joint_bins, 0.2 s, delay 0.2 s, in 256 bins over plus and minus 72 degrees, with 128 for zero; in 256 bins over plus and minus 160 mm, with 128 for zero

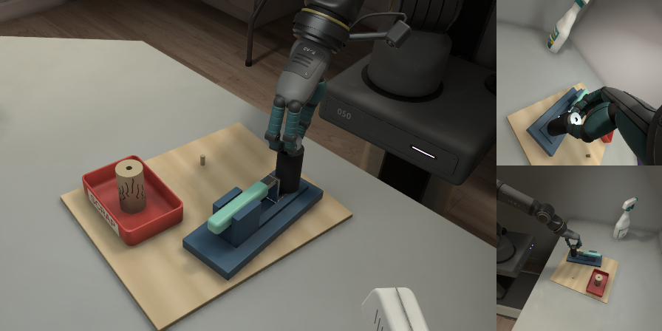R joints -30 -2 -26 121 -3 25 2, 476 42 867, -1 -1 -100, 100 8 -1, 16, tips 12 25 104, 21 53 105, 6 54 104. Torso joints 392. Camera 918 315 1259, -61 -46 -65, -65 76 6

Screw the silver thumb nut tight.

124 138 133 117 116 156 178 3 128 128 128 128 128 128 128 128 128 128
